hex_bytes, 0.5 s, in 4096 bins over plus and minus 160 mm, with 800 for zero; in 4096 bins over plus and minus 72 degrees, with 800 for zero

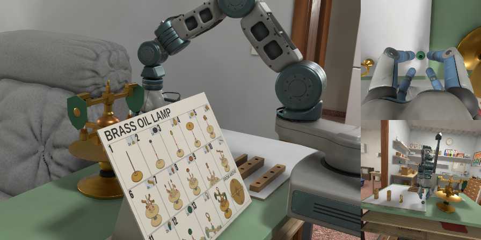R -69 421 1295, 0 100 0, -98 0 -20, 46, tips 0 -32 157, 33 0 157, 0 33 158, -33 0 157. Base. Camera 498, 1 26 96, 100 -4 0

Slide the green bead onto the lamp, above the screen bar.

7F180093B800800800BF780081080C7EE8007FE8007F180B81180080B800800800
